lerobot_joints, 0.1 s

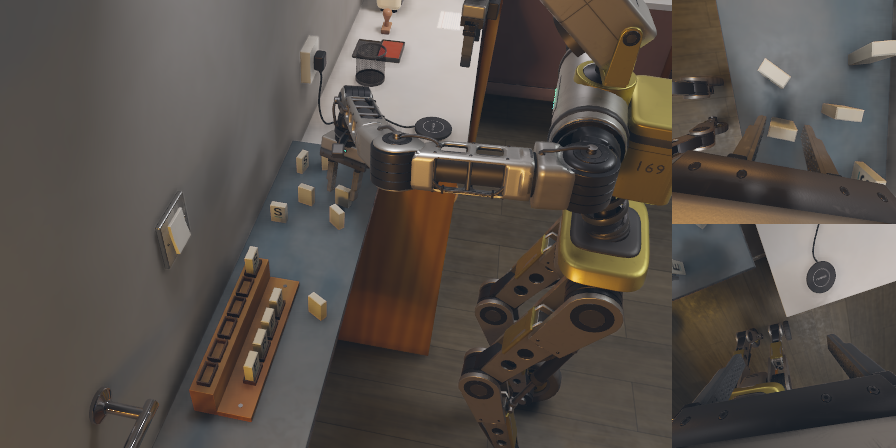R joints 122 61 -89 127 -59 104 -111, 300 -220 281, 0 0 -100, 0 -100 0, 110. L joints 87 9 -101 73 83 -87 141, 501 51 43, 5 20 -98, 97 -24 0, 48. Torso joints 422. Camera 171 1117 983, 22 -70 -68, -95 -31 1
{"right_j1.pos": 122.5, "right_j2.pos": 61.2, "right_j3.pos": -89.0, "right_j4.pos": 126.6, "right_j5.pos": -59.3, "right_j6.pos": 103.6, "right_j7.pos": -110.7, "right_grip.pos": 100, "left_j1.pos": 86.9, "left_j2.pos": 9.4, "left_j3.pos": -101.1, "left_j4.pos": 72.6, "left_j5.pos": 82.6, "left_j6.pos": -87.3, "left_j7.pos": 140.6, "left_grip.pos": 43, "t1.pos": 422.2}

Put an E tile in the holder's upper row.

{"right_j1.pos": 122.5, "right_j2.pos": 61.3, "right_j3.pos": -89.0, "right_j4.pos": 126.7, "right_j5.pos": -59.3, "right_j6.pos": 103.6, "right_j7.pos": -110.7, "right_grip.pos": 100, "left_j1.pos": 86.4, "left_j2.pos": 9.2, "left_j3.pos": -101.3, "left_j4.pos": 72.4, "left_j5.pos": 82.2, "left_j6.pos": -86.9, "left_j7.pos": 140.7, "left_grip.pos": 43, "t1.pos": 422.2}
